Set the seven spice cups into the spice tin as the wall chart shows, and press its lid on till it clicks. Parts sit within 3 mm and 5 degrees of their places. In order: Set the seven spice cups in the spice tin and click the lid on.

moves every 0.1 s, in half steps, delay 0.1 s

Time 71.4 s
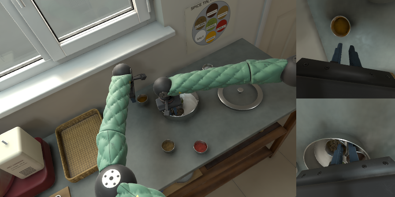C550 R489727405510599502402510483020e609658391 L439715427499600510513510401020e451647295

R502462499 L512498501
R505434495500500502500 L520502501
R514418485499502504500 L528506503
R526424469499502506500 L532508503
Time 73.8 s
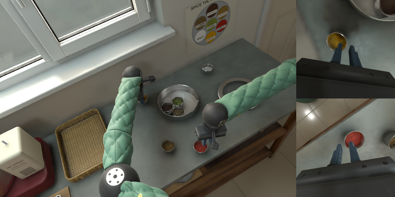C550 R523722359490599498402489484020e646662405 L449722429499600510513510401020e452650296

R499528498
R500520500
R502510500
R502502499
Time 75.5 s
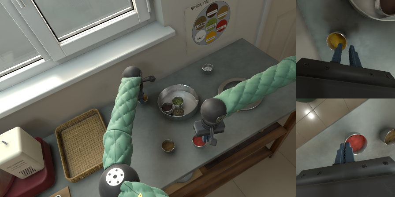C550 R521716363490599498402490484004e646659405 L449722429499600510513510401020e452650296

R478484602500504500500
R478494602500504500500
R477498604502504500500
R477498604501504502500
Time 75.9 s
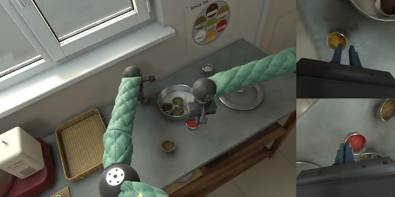C550 R516712383490600498401490487004e646656405 L449722429499600510513510401020e452650296

R477498604501504502500
R478498602502504500500
R478498602502504500500
R478498602502504500500
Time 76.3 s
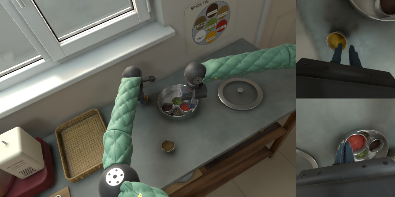C550 R511712407490600498401490490004e643656404 L449722429499600510513510401020e452650296

R478498600502504500500
R478496593501504502500
R481496580501504502500
R487498565502504500500
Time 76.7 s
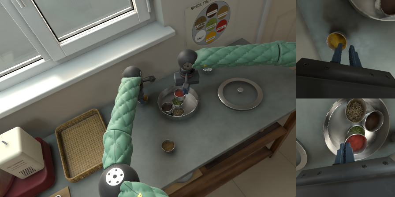C550 R506712428490600498401490493004e636656403 L449722429499600510513510401020e452650296

R491498545502504500500
R495496530
R498496516502502500500
hold
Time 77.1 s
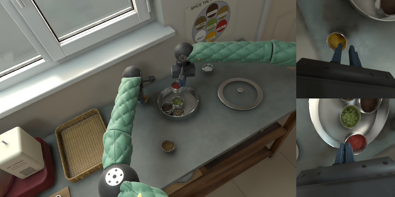C550 R504713440490599499401490496004e631655401 L449722429499600510513510401020e452650296

hold
hold
hold
hold
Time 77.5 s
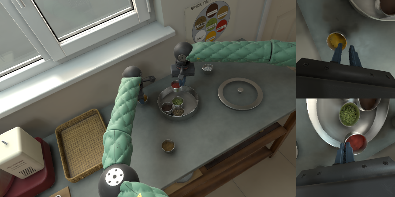C550 R503713440490600500401490496004e630655401 L449722429499600510513510401020e452650296

R502520499 L504506499
R502544499 L504516501
R502556499 L502520500
R502548499 L501518502
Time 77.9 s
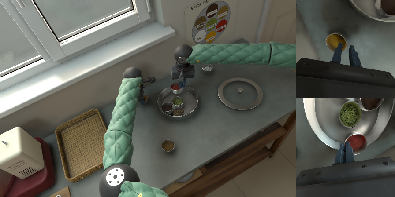C550 R503718440490600500401490496004e630658400 L449724429499600510513510401020e452651297

R503534497 L502512500
R505520497 L504506499
R504506499
hold
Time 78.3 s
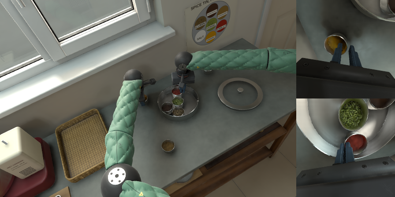C550 R503727440490600500401490496004e630662400 L449728429499600510513510401020e453652297

hold
hold
hold
hold
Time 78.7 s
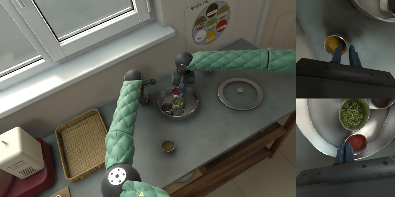C550 R503727440490600500401490496004e630662400 L449728429499600510513510401020e453653297

hold
R502496499500500500516 L502496499500500500480
hold
hold
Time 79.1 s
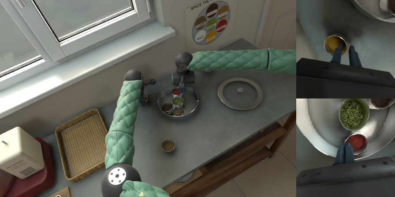C550 R503727440490600500401490496004e630662400 L449728429499600510513510401020e453653297

hold
hold
R502474499 L502476499
R502442499 L504450499
